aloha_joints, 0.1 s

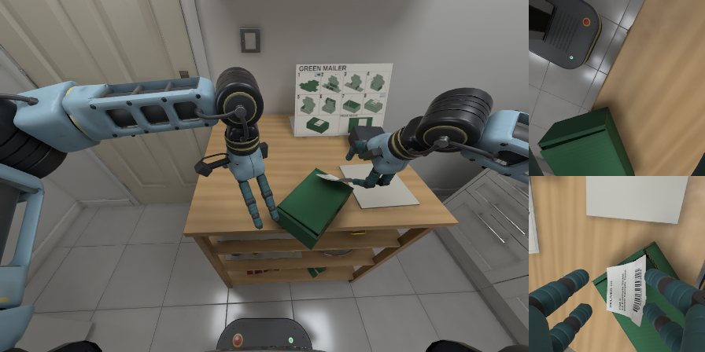R joints 112 75 -98 129 -97 77 45, 467 -252 171, 47 8 -88, -87 -15 -47, 49, tips 19 -33 131, 19 33 131, -19 33 131, -19 -32 131. L joints 108 26 -91 107 -73 93 109, 393 39 166, 0 1 -100, 88 47 0, 112, tips 19 95 113, 19 -95 113, -19 -95 113, -19 94 113. Torso joints 661. Base. Head 0 47. Camera 133 -1 500, 68 0 -73, 0 -100 0
[1.884, 0.460, -1.588, 1.867, -1.267, 1.615, 1.904, 1.00, 0.019, 0.095, 0.113, 0.019, -0.095, 0.113, -0.019, -0.095, 0.113, -0.019, 0.094, 0.113, 1.958, 1.317, -1.705, 2.246, -1.691, 1.342, 0.782, 0.44, 0.019, -0.033, 0.131, 0.019, 0.033, 0.131, -0.019, 0.033, 0.131, -0.019, -0.032, 0.131, 0.661, 0.000, 0.000, 0.000, -0.001, 0.821]

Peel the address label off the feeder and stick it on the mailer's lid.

[1.898, 0.262, -1.604, 1.775, -1.248, 1.560, 2.165, 1.00, 0.019, 0.095, 0.113, 0.019, -0.094, 0.113, -0.019, -0.095, 0.113, -0.019, 0.094, 0.113, 1.959, 1.317, -1.703, 2.245, -1.687, 1.343, 0.780, 0.44, 0.019, -0.033, 0.131, 0.019, 0.033, 0.131, -0.019, 0.034, 0.131, -0.019, -0.033, 0.131, 0.660, 0.000, 0.000, 0.000, 0.001, 0.820]
